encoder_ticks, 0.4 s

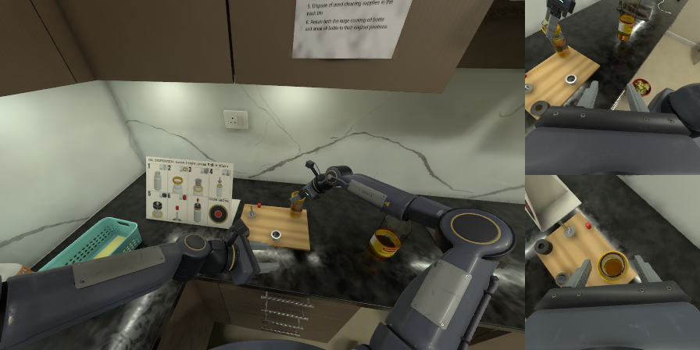R joints 38 45 57 83 137 -45 -22, 624 -186 150, 45 42 -79, 68 -73 0, 79. L joints -13 1 16 136 61 20 84, 316 -32 210, 29 -76 -58, -93 -37 2, 52. Torso joints 510. Base. Camera 60 -4 679, 80 -3 -59, -4 -100 0
2481,2561,2700,2997,3601,1536,1795,79,1895,2060,2230,3599,2738,2281,3005,52,510,0,0,2048

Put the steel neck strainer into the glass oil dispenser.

2527,2527,2733,3025,3626,1523,1778,79,1895,2060,2230,3600,2738,2281,3005,52,510,0,0,2048
